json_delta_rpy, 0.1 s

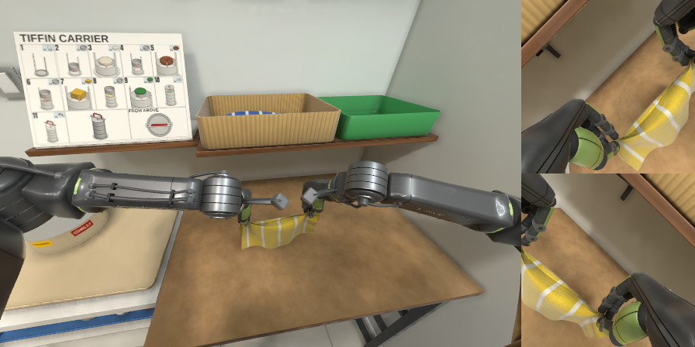R 447 -212 933, 6 1 -100, 98 16 6, 0, tips 16 34 124, 23 51 124, 7 46 125, -10 43 56, -22 42 51. L 446 -19 928, 5 0 -100, -98 20 -5, 0, tips 18 -37 124, 23 -52 125, 3 -46 125, -10 -43 56, -22 -42 51. Base. Head -9 34. Camera 110 -15 1317, 81 -12 -57, -15 -99 0

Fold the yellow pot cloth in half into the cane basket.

{"right": {"position": {"x": -0.6, "y": 1.5, "z": 5.9}, "rotation": {"roll": 0.0, "pitch": -0.4, "yaw": 0.0}}, "left": {"position": {"x": -0.4, "y": 1.2, "z": 4.9}, "rotation": {"roll": 0.0, "pitch": -0.4, "yaw": 0.0}}}
